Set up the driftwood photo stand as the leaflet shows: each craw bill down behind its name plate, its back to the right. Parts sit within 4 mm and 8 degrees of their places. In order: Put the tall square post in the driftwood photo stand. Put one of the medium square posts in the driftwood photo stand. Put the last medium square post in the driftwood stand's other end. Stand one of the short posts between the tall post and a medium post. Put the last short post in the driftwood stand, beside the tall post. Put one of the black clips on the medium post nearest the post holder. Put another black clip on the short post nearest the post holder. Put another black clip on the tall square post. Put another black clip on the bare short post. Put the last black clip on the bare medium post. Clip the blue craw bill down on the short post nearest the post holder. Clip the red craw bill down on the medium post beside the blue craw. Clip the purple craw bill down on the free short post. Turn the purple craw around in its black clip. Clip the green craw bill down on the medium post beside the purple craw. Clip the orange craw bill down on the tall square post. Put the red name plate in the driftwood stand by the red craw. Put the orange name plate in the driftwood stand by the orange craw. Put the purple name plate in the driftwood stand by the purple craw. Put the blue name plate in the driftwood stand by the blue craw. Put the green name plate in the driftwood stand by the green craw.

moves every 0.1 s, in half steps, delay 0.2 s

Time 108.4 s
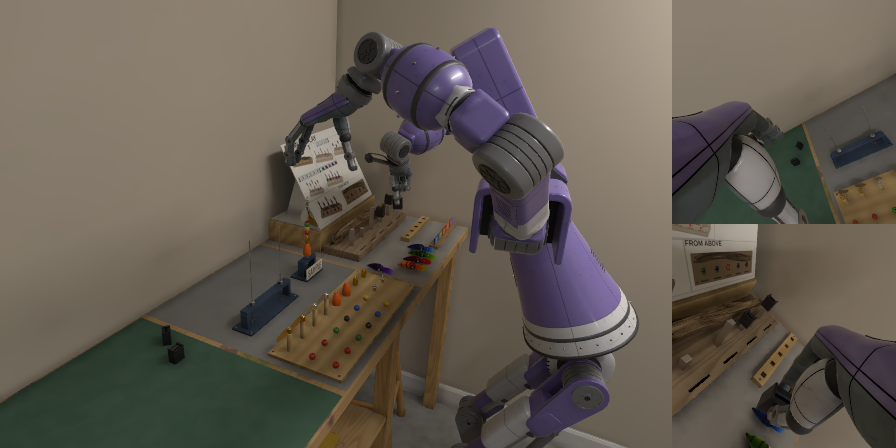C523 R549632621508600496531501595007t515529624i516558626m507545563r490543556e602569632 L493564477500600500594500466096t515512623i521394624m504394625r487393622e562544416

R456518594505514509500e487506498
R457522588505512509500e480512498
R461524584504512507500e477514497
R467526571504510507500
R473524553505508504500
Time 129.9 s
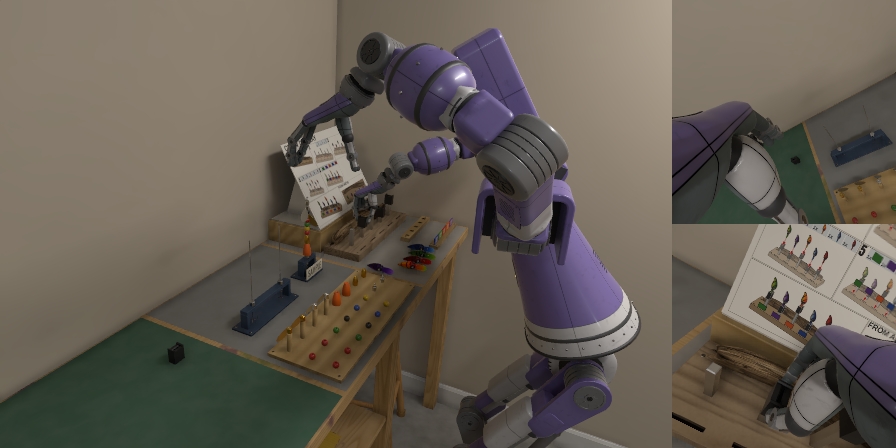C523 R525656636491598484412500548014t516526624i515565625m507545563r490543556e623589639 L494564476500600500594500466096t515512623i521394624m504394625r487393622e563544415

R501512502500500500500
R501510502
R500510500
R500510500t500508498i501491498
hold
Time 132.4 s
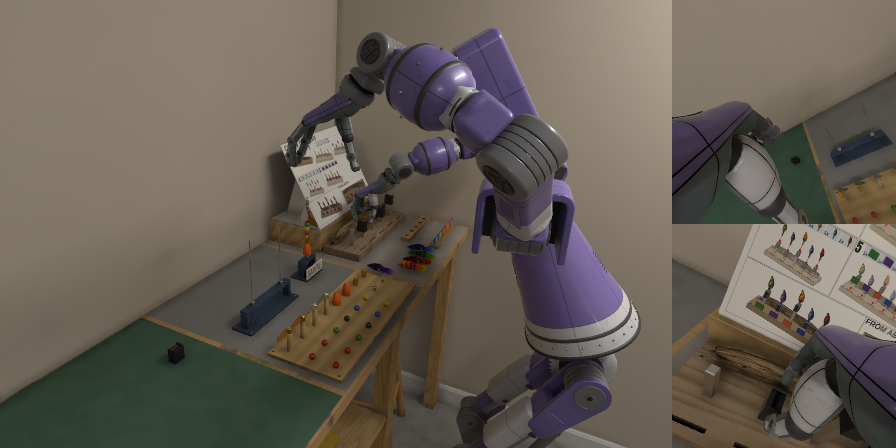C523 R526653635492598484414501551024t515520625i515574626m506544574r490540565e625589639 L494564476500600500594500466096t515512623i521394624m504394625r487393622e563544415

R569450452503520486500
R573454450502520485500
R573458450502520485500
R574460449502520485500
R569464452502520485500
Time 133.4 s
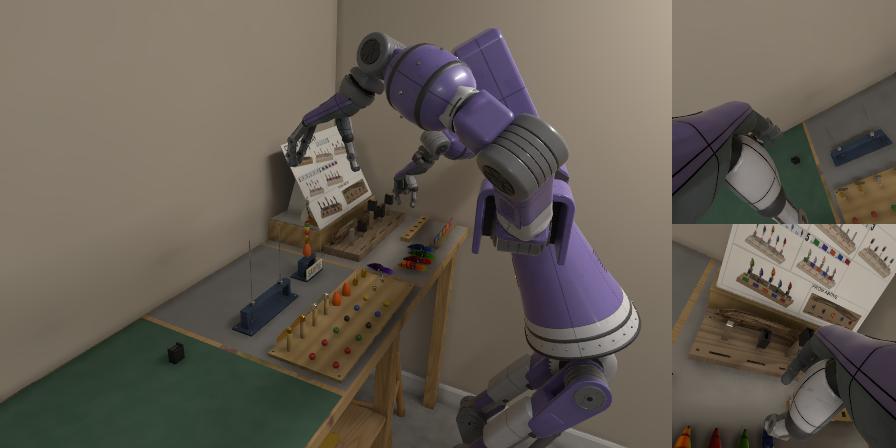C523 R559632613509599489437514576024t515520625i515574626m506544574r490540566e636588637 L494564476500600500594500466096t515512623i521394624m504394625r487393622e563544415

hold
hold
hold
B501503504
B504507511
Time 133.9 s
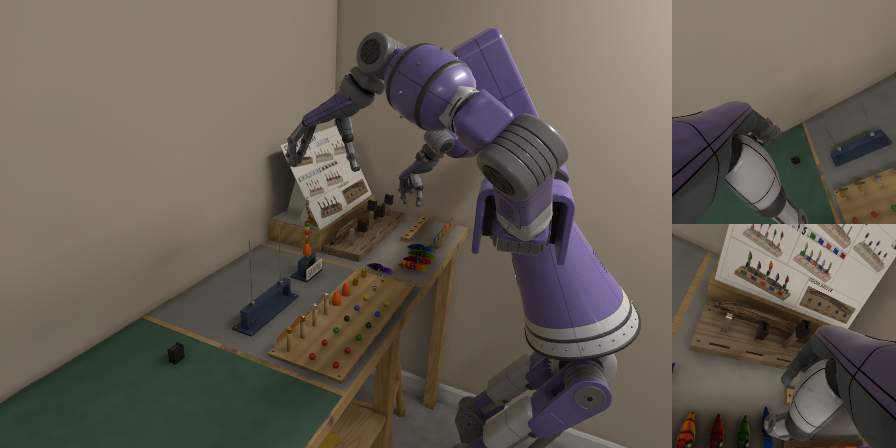C523 R561631612511599489438515577024t515520625i515574626m506544574r490540566e635588637 L494564476500600500594500466096t515512623i521394624m504394625r487393622e563544415

B507513520
B510518527
B512523535
B514527541
B516530547
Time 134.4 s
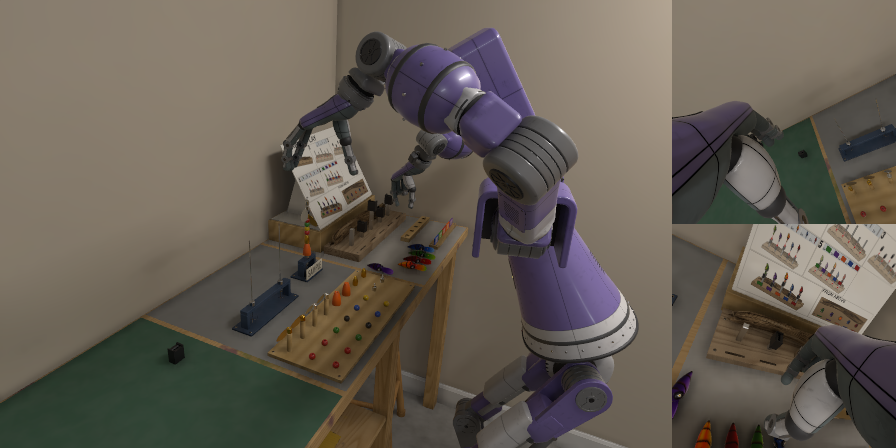C523 R552631605511599489435516574024t515520625i515574626m506544574r490540566e625588634 L492564466500600500596500471096t515512623i521394624m504394625r487393622e564544409

B517533551
B518536556
B520539560
B520539560
B520540561
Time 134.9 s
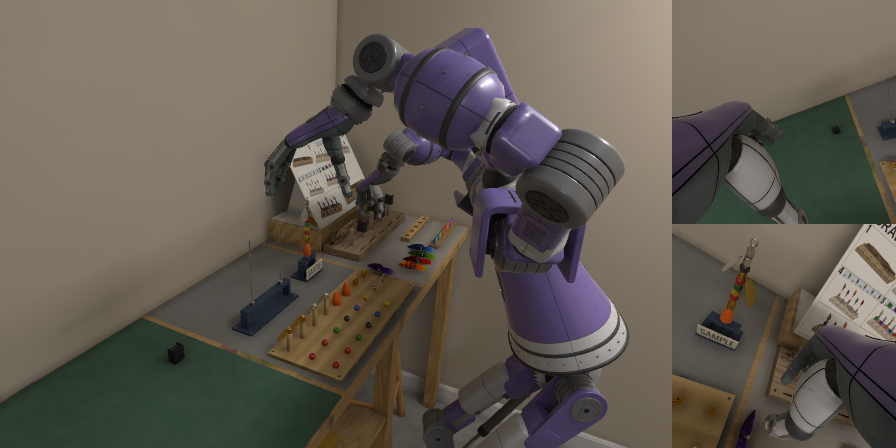C523 R524631579513599491423516562024t515520625i515574626m506544574r490540566e591588620 L489564432500600500599500488096t515512623i521394624m504394625r487393622e570544387

B520539560
B519538558
B518536555
B517534552
B516530547
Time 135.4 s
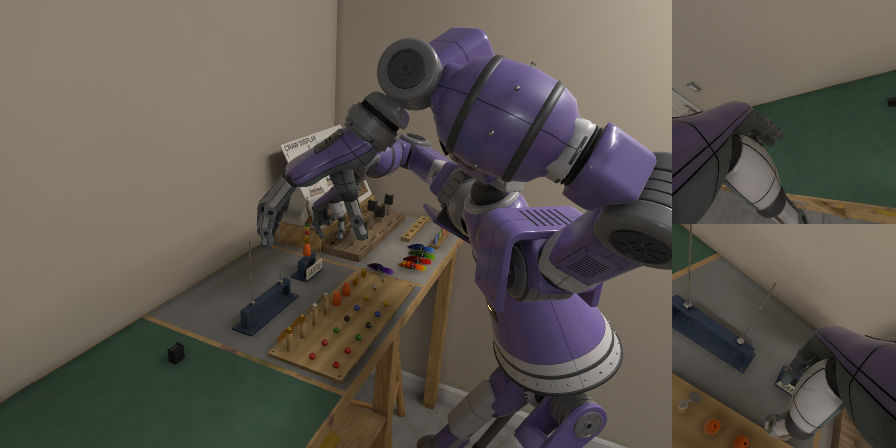C523 R495631539515599495411516544024t515520625i515574626m506544574r490540566e552588594 L493564388500600500599500510096t515512623i521394624m504394625r487393622e582544363

B513526540
B511521533
B509517526
B507512519
B504506511
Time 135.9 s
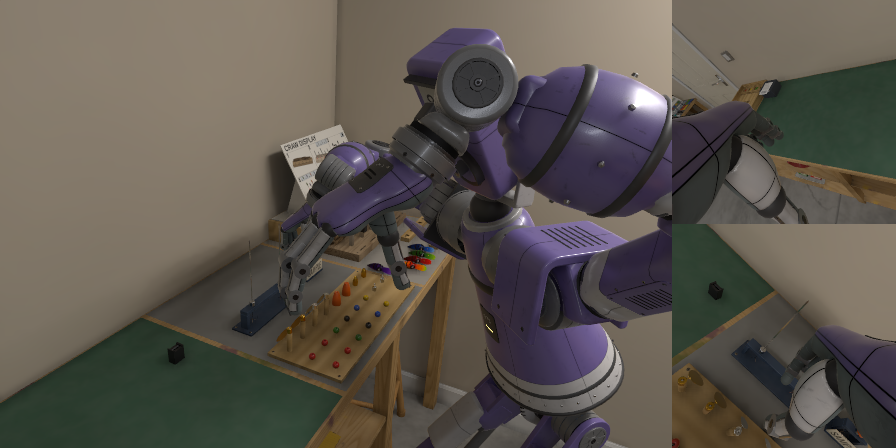C523 R480631504515599497405516528024t515520625i515574626m506544574r490540566e524588567 L504564355500600500596500527096t515512623i521394624m504394625r487393622e596544344

hold
hold
hold
hold
hold
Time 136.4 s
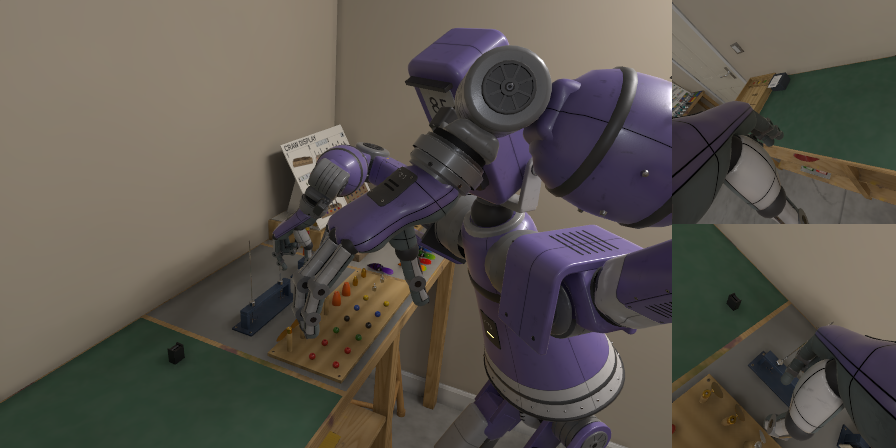C523 R478631499515599497404516525024t515520625i515574626m506544574r490540566e522588564 L506564350500600500596500530096t515512623i521394624m504394625r487393622e597544343

R484506493502502499500
R467510487502504499500
R448516480503504498500
R433522473503506498500
R418528467503508498500
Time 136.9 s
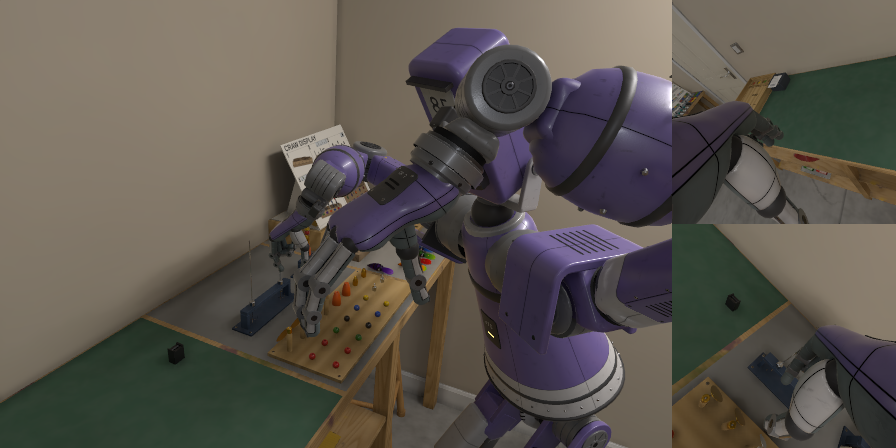C523 R473632497516599498405516527024t515520625i515574626m506544574r490540566e516585561 L506564350500600500596500530096t515512623i521394624m504394625r487393622e597544343

R409532464504510495500e430474437
R405534461505510497500
R403534462505510497500
R403538462505510497500
R403540462505508497500
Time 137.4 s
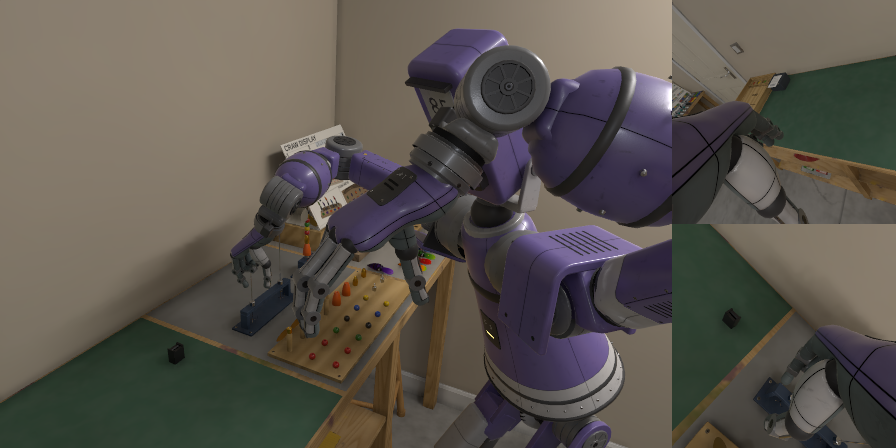C523 R453639489520598500408518534024t515520625i515574626m506544574r490540566e502581548 L506564350500600500596500530096t515512623i521394624m504394625r487393622e597544343

R406542463505508497500e445512412
R406544463505510497500e451516406
R409546464504510500500e455526401
R417548466504510500500e465532402
R434552474504508500500e473538411
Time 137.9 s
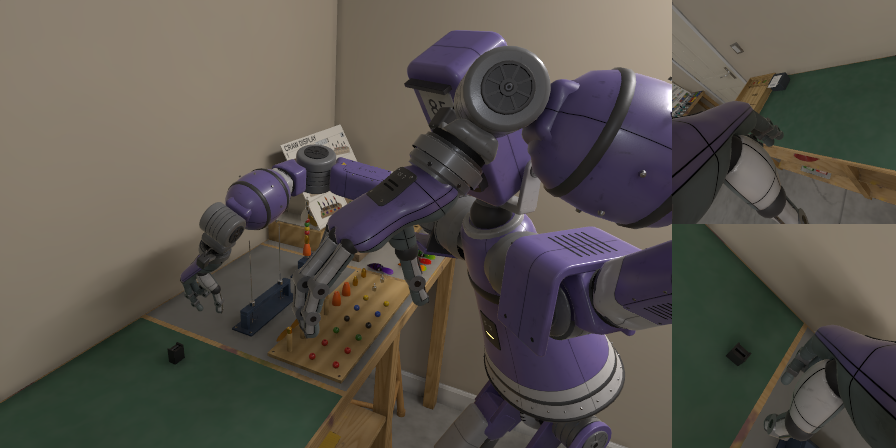C523 R429650480525597503412521543024t515520625i515574626m506544574r490540566e486583525 L506564350500600500596500530096t515512623i521394624m504394625r487393622e597545343

R452542482504506500500
R471534490
R485528495
R495514499500502500500
hold
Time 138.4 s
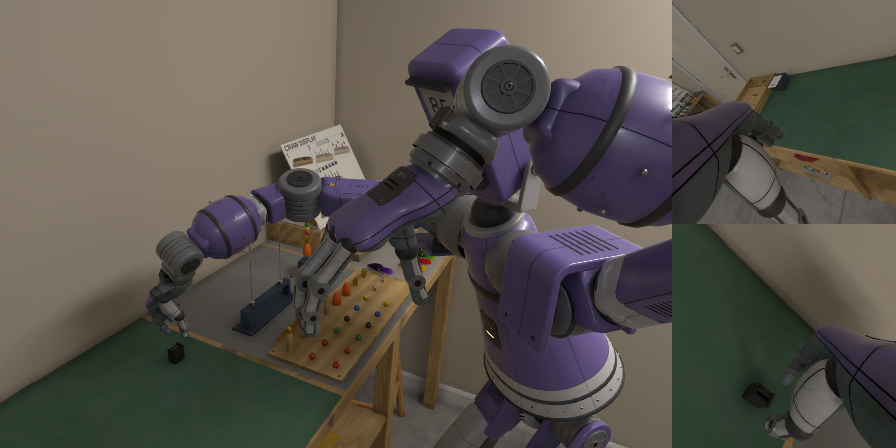C523 R413661473527596505415521549024t515520625i515574626m506544574r490540566e480592504 L506564350500600500596500530096t515512623i521394624m504394625r487393622e597544343

R500500500
hold
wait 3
R499500503
hold
hold
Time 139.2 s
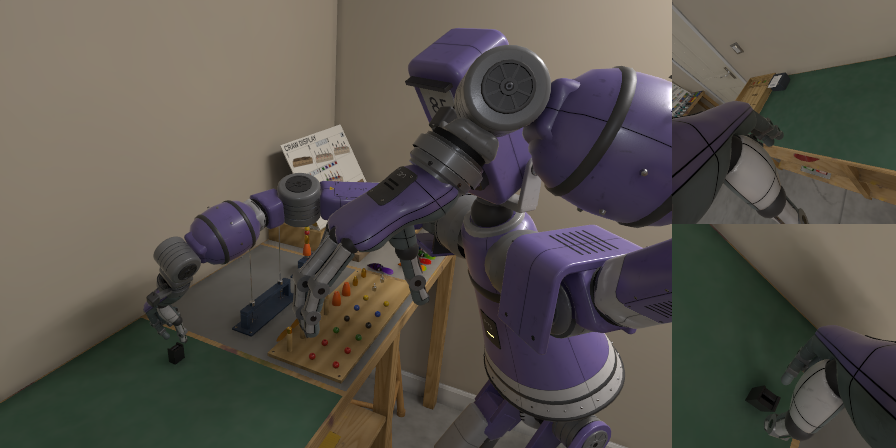C523 R413663473527596505416521549024t515520625i515574626m506544574r490540566e480593503 L506564350500600500596500530096t515512623i521394624m504394625r487393622e597544343

hold
R500514500t500506500i500494500
R500526500
R500534500501502502500t500505500i500494500
R498532501t500505500i500494500
R500530500t500504500i500494500
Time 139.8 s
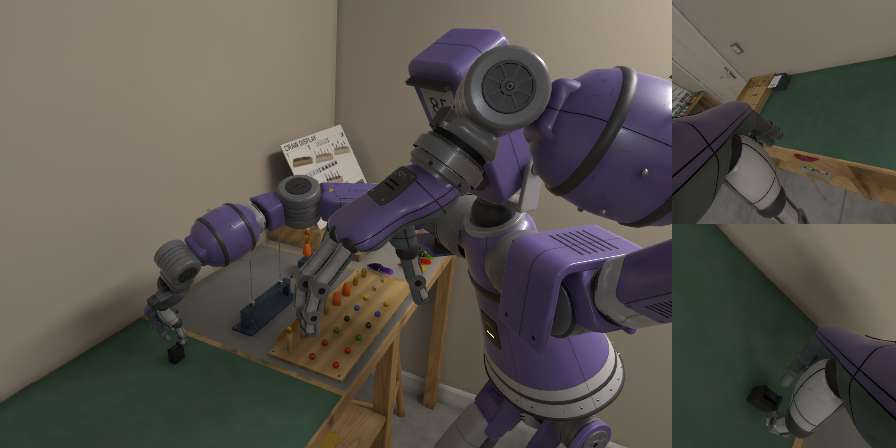C523 R413666474527596505416521550018t515524625i515570626m506544574r490540566e480595503 L506564350500600500596500530096t515512623i521394624m504394625r487393622e597544343

R500522500t500505500i500493500
R500512500t500505500i501493500
Rt500502500
Rt500504498i501495498
Rt501509497i501491496m500500497r500500497
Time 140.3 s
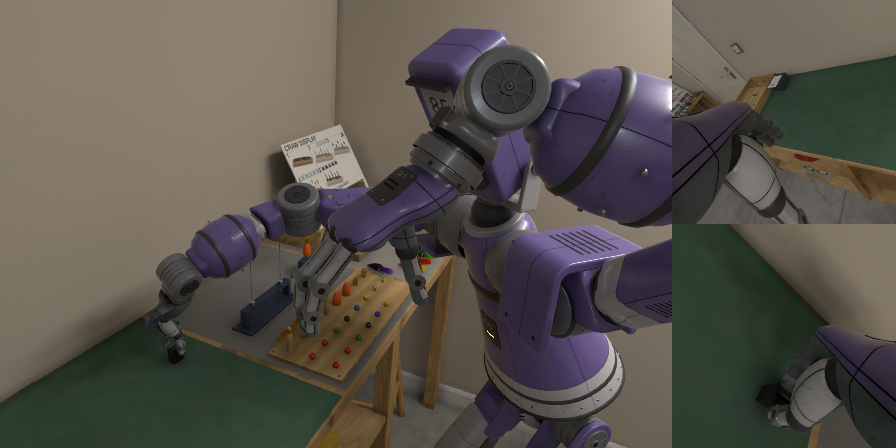C523 R412672474526596505416520550008t515530625i516562626m506544574r490540566e480598501 L506564350500600500596500530096t515512623i521394624m504394625r487393622e597544343

Rt501510497
R500498500m500500497r500500497
R500484500i501492498m500500497r500500497
R500466500m500500497
R504446502498498501500m500500497r500500497e500464519
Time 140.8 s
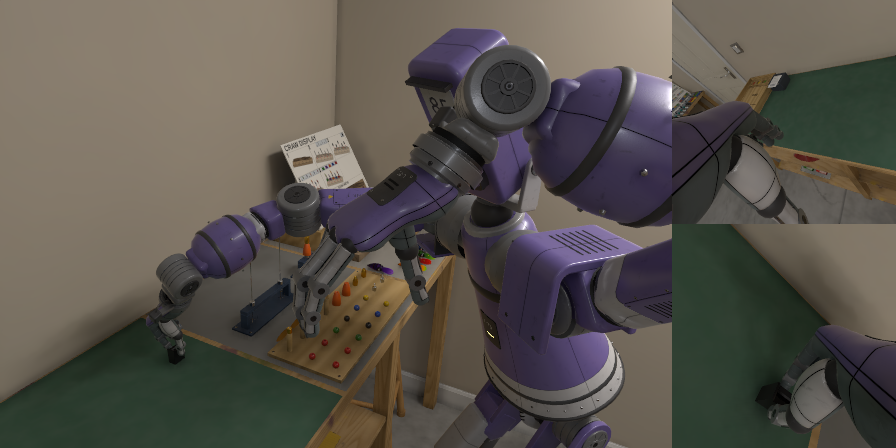C523 R412672474526596505416520550007t515530624i516560625m506544571r490540562e480598502 L506564350500600500596500530096t515512623i521394624m504394625r487393622e597544343

R513432506e503454533
R541426518497494502500i501491497m500500497r500501497e515442572
R570432528495490503500
R590438537495490503500m500500497
R595446539495490503500m500500497r500501499
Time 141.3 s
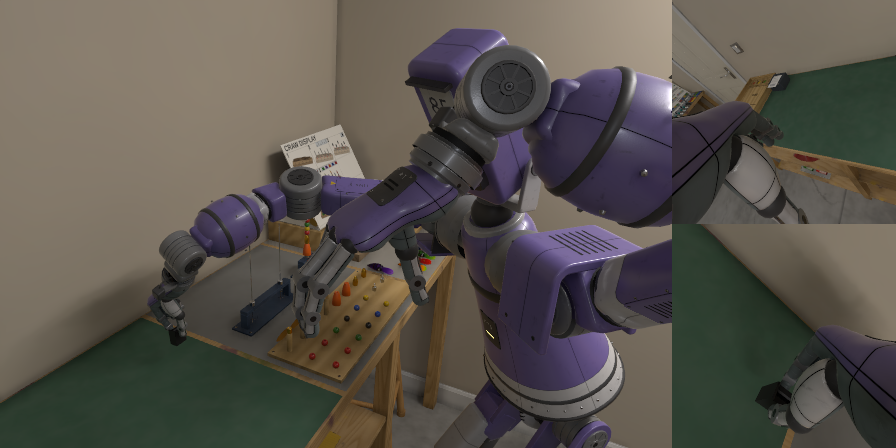C523 R418657476524597504414519547007t515531624i515561625m506544566r490541558e483586516 L505564350500600500596500530096t515512623i521394624m504394625r487393622e597544343

R598452540495490503500
R601456540495490503500e558484598
R601460540495490503500m500501499r499501499e562490589
R602460542494488501500e568498583 Le502496499
R602464542496488500500
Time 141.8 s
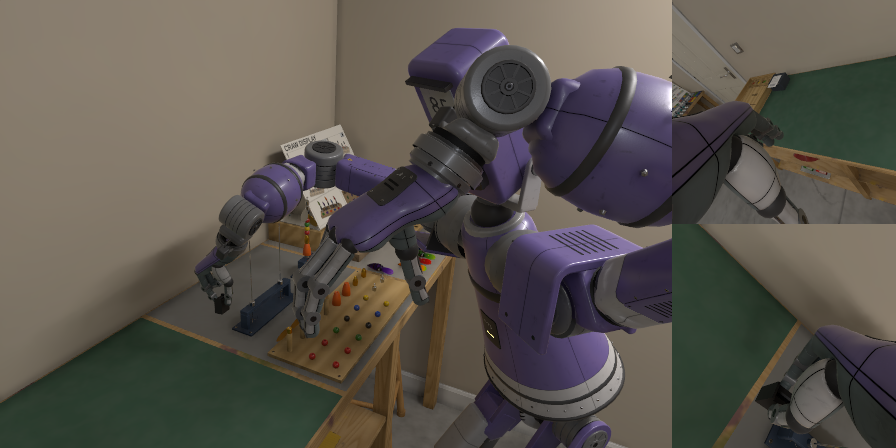C523 R443643486519598502409517538007t515531624i515561625m506544563r490542556e497580542 L506564350500600500596500530096t515512623i521394624m504394625r487393622e597543343

R602466542497490502500
R594468537495490503500
R586472535496492500500
R574476530496492500500
R555482523498494501500
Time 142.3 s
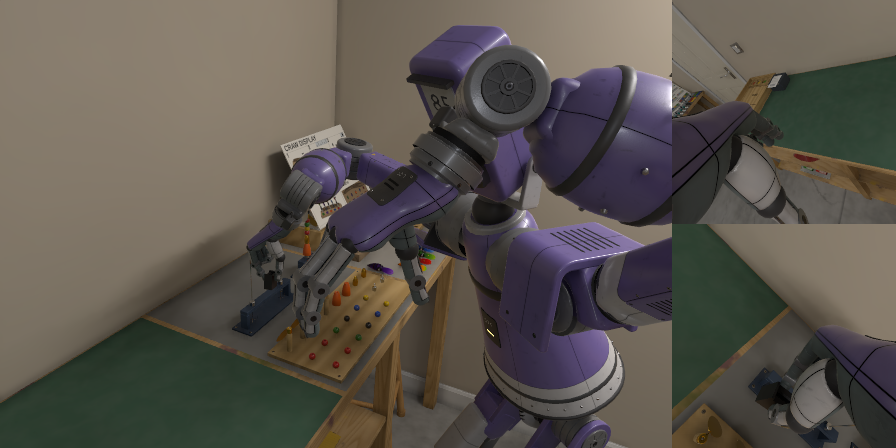C523 R466635495516599499406515529007t515531624i515561625m506545562r489543556e512584558 L506564350500600500596500530096t515512623i521394624m504394625r487393622e597543343

R530492512
hold
R500500500
hold
hold
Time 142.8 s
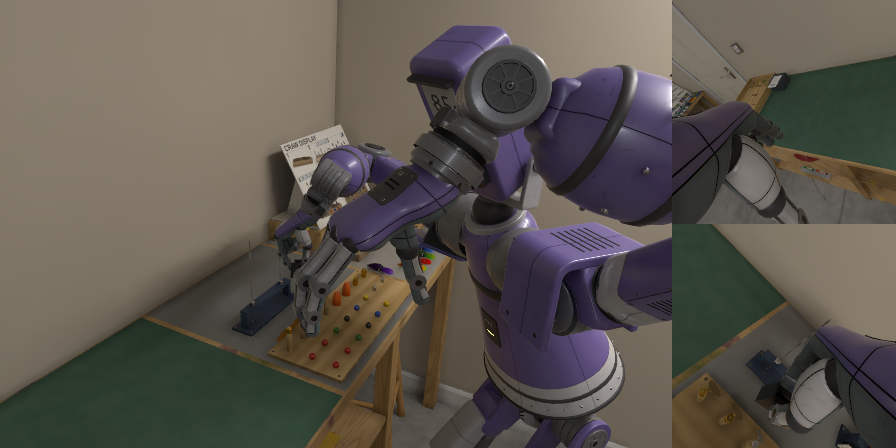C523 R478631500515599498404515525007t515531624i515561625m506545562r489543556e523588565 L506564350500600500596500530096t515512623i521394624m504394625r487393622e597543343

B498497497
B496493491
B492488484
B489483478
R502500503 B486478472
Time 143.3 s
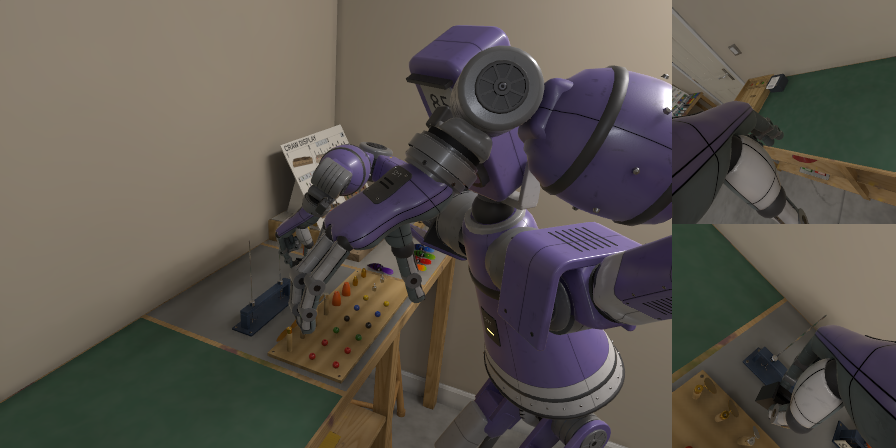C523 R480631505515599498405515527007t515531624i515561625m506545562r489543556e526588569 L504564354500600500596500527096t515512623i521394624m504394625r487393622e596543345

B484474467
B481470462
B479468459
B477466456
B475464453
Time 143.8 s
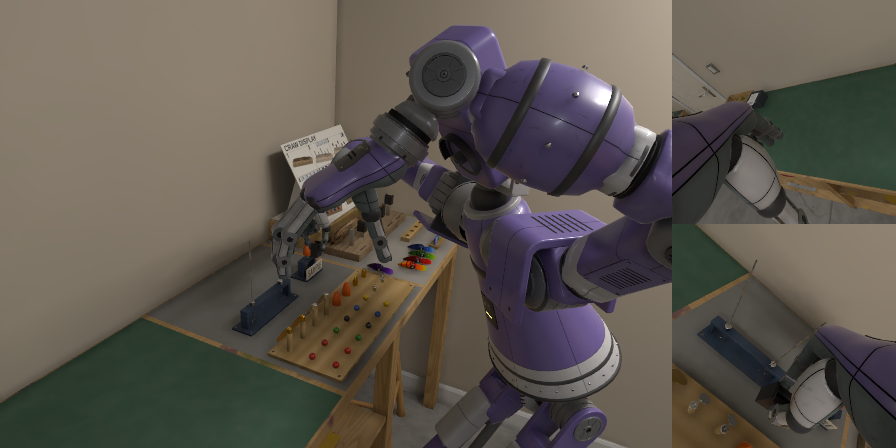C523 R490631530515599496408515537007t515531624i515561625m506545562r489543556e541588586 L498564378500600500599500517096t515512623i521394624m504394625r487393622e589543357

B475463451
B475463451
B475463451
B476464453
B477465455
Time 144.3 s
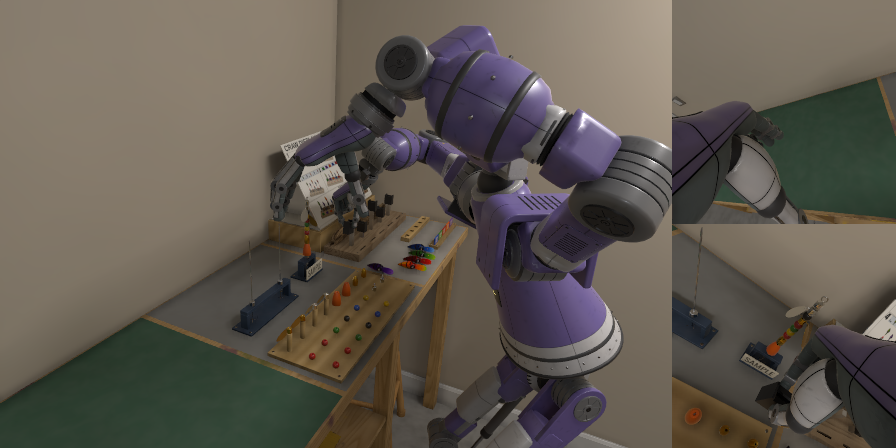C523 R515631571514599493417515554007t515531624i515561625m506545562r489543556e579588618 L494564420500600500600500498096t515512623i521394624m504394625r487393622e578543384

B479467458
B481470461
B483474466
B486478472
B489483478
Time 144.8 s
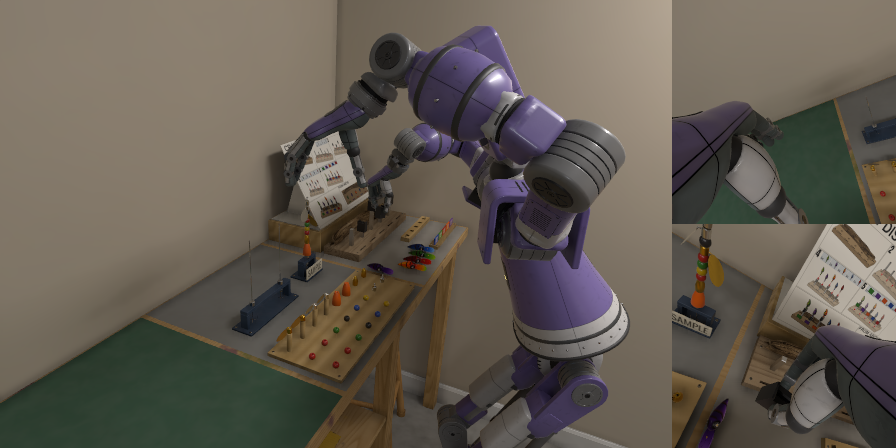C523 R537631597512599491425515565007t515531624i515561625m506545562r489543556e604588634 L496564451500600500599500484096t515512623i521394624m504394625r487393622e575543402

B492488484
B495493490
hold
hold
hold
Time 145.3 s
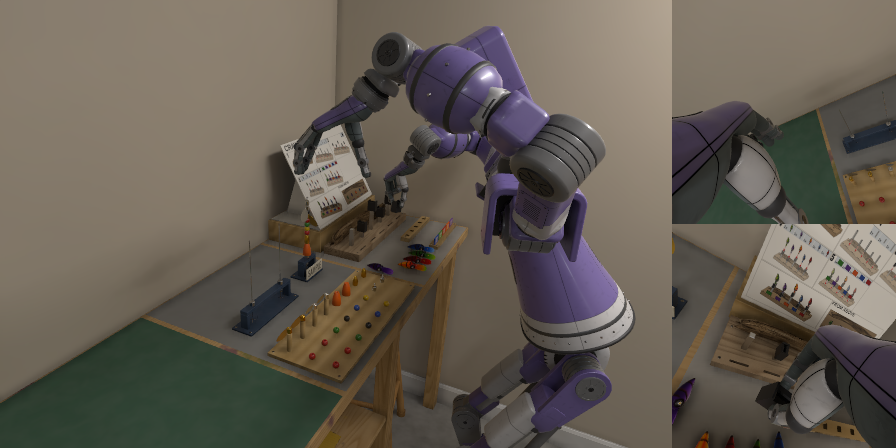C523 R549631608512599491430515569007t515531624i515561625m506545562r489543556e620588642 L498564465500600500598500478096t515512623i521394624m504394625r487393622e574543412

hold
hold
hold
hold
R492504502499508498500
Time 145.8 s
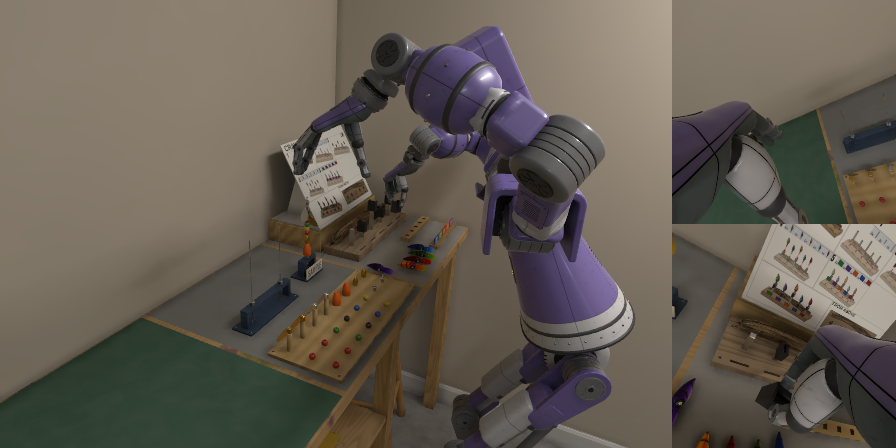C523 R549631608512599491430515569007t515531624i515561625m506545562r489543556e620588641 L498564464500600500598500478096t515512623i521394624m504394625r487393622e574543412

R484508505499518498500
R473514509500530496500
R465520512500538496500
R455526515499548494500
R449528516499556491500
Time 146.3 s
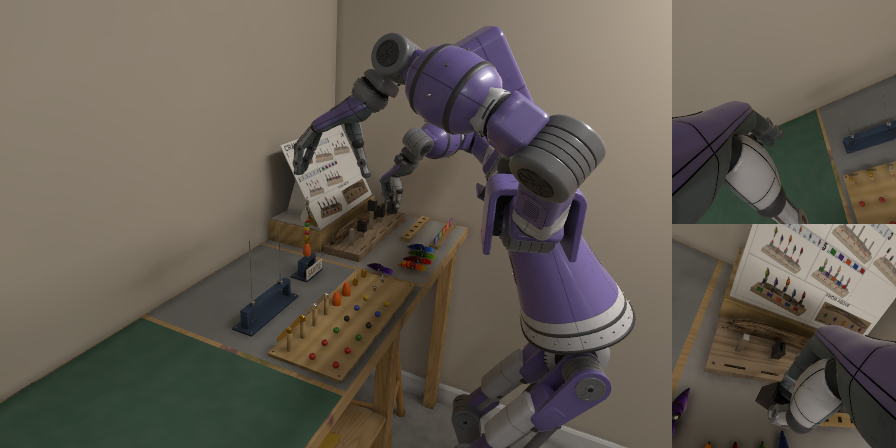C523 R544634609512598488445517582007t515531624i515561625m506545562r489543556e611585641 L498564464500600500598500478096t515512623i521394624m504394625r487393622e574543412

R446530518499560491500
R446530518500560493500e419486481
R446530518499562494500e422488474
R447528517499560494500
R447530517498560492500
